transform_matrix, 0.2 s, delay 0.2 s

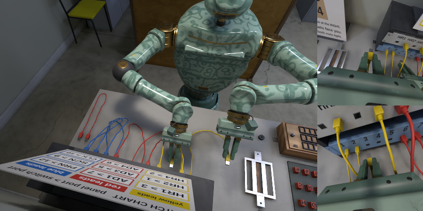R 657 -96 74, 76 0 -65, -1 -100 -1, 14. L 636 90 185, 72 -1 -70, -1 -100 0, 14. Base. Camera 902 -82 805, -55 -14 -82, -23 97 -2
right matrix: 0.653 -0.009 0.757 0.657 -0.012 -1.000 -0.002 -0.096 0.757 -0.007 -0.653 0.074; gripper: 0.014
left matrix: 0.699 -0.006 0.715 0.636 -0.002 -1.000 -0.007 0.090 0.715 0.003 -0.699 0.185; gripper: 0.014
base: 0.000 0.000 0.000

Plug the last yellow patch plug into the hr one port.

right matrix: 0.651 -0.007 0.759 0.688 -0.012 -1.000 0.002 -0.095 0.759 -0.010 -0.651 0.062; gripper: 0.000
left gripper: 0.000
